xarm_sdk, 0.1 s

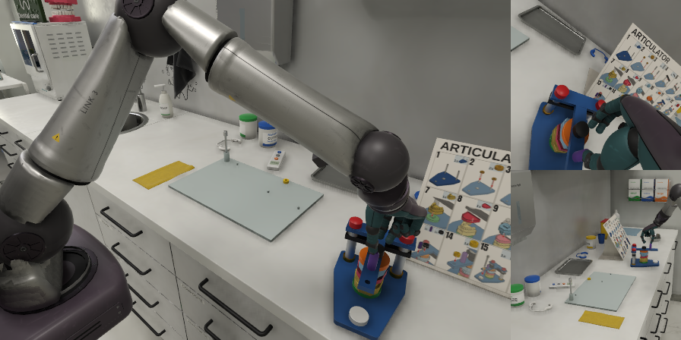R 474 -386 165, 0 0 -100, 99 -15 0, 32, tips 14 23 124, 24 69 126, 7 69 125, -10 40 66, -21 39 59. Base. Camera -4 -484 549, 68 56 -48, 63 -77 -1
arm.set_servo_cartesian([473.9, -385.5, 165.4, -179.8, 0.2, 81.2])
arm.set_gripper_position(279)
arm.move_thumb(13.8, 22.9, 124.1)
arm.move_index(23.9, 69.4, 125.9)
arm.move_middle(6.6, 69.5, 125.3)
arm.move_ring(-10.1, 40.3, 66.1)
arm.move_little(-21.3, 39.0, 59.5)
base.move(0.0, 0.0, 0.0)

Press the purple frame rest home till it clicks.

arm.set_servo_cartesian([474.0, -384.3, 151.8, -180.1, -0.1, 81.4])
arm.set_gripper_position(252)
arm.move_thumb(15.9, 26.1, 124.8)
arm.move_index(23.9, 70.2, 125.8)
arm.move_middle(6.6, 69.6, 125.2)
arm.move_ring(-10.4, 40.2, 65.6)
arm.move_little(-20.5, 38.3, 58.8)
base.move(0.1, 0.0, 0.0)
